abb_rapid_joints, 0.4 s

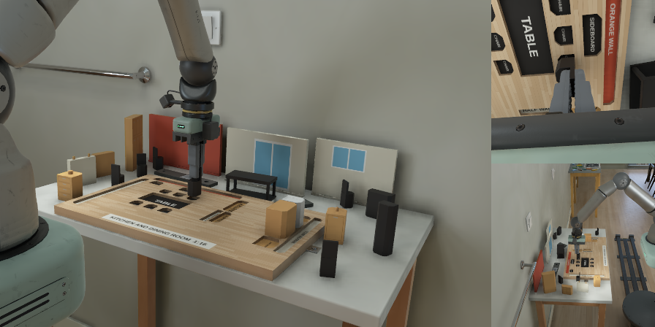R joints -4 44 6 96 -6 41 -77, 587 80 76, 0 0 -100, 100 0 0, 4. Torso joints 528. Base. Camera -236 -490 360, 85 46 -25, 49 -87 5
MoveAbsJ [-4.0,43.8,6.1,95.6,-6.3,40.9,-76.9], vmax, fine, tool0;
g_MoveTo 3.9;
Set_torso [528.2];
Set_base [0.0,0.0,0.0];

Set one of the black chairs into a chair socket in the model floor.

MoveAbsJ [-4.1,44.2,6.0,95.6,-6.4,40.6,-76.7], vmax, fine, tool0;
g_MoveTo 0.0;
